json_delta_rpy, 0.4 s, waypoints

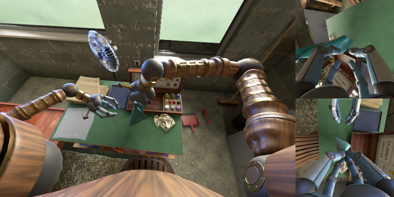R 431 90 1143, 7 28 -96, 74 -66 -14, 0, tips 0 -8 179, 10 0 181, 0 9 179, -13 3 179. L 430 258 1000, -11 -76 -64, -64 55 -54, 44, tips 0 32 179, 32 0 179, 0 -32 179, -32 0 179. Camera 103 6 1709, 53 4 -85, 7 -100 0

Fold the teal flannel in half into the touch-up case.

{"right": {"position": {"x": 0.2, "y": 0.9, "z": 0.6}, "rotation": {"roll": 0.5, "pitch": 3.2, "yaw": -10.5}, "thumb": {"thumb_x": 0.0, "thumb_y": 12.0, "thumb_z": -7.0}, "index": {"index_x": -21.0, "index_y": 0.0, "index_z": -13.0}, "middle": {"middle_x": 0.0, "middle_y": -17.0, "middle_z": -10.0}, "ring": {"ring_x": 18.0, "ring_y": -3.0, "ring_z": -10.0}}, "left": {"position": {"x": 0.1, "y": 0.1, "z": 0.1}, "thumb": {"thumb_x": 0.0, "thumb_y": 0.1, "thumb_z": 0.0}, "index": {"index_x": -0.4, "index_y": 0.0, "index_z": 0.0}, "middle": {"middle_x": 0.0, "middle_y": -0.4, "middle_z": 0.0}, "ring": {"ring_x": 0.5, "ring_y": 0.0, "ring_z": 0.0}}}
